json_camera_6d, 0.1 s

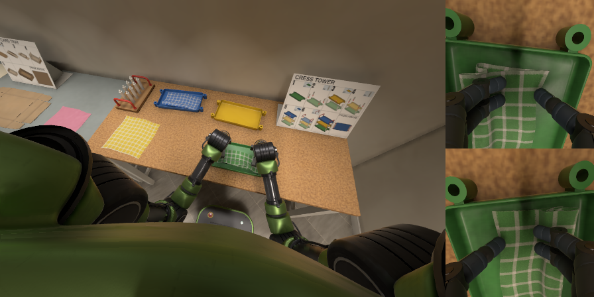R 178 59 808, 0 47 88, -24 86 -46, 33, tips 0 -26 146, 12 24 146, -12 24 147. L 0 14 832, 0 48 88, 22 -86 47, 33, tips 0 26 146, 12 -24 147, -12 -24 147. Base. Camera 775, 0 -46 -89
{"right": {"position": [0.178, 0.059, 0.808], "rotation": [0.970, 0.214, -0.113, -0.242, 0.857, -0.455], "gripper": 0.033, "thumb": [0.000, -0.026, 0.146], "index": [0.012, 0.024, 0.146], "middle": [-0.012, 0.024, 0.147]}, "left": {"position": [0.000, 0.014, 0.832], "rotation": [-0.976, -0.190, 0.102, 0.216, -0.858, 0.467], "gripper": 0.033, "thumb": [0.000, 0.026, 0.146], "index": [0.012, -0.024, 0.147], "middle": [-0.012, -0.024, 0.147]}, "base": [0.000, 0.000, 0.000]}

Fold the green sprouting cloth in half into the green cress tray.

{"right": {"position": [0.179, 0.062, 0.814], "rotation": [0.970, 0.214, -0.113, -0.242, 0.857, -0.455], "gripper": 0.033, "thumb": [0.000, -0.026, 0.146], "index": [0.012, 0.024, 0.146], "middle": [-0.012, 0.025, 0.147]}, "left": {"position": [0.000, 0.018, 0.837], "rotation": [-0.977, -0.190, 0.102, 0.215, -0.858, 0.467], "gripper": 0.033, "thumb": [0.000, 0.026, 0.146], "index": [0.012, -0.024, 0.147], "middle": [-0.012, -0.024, 0.147]}, "base": [0.000, 0.000, 0.000]}
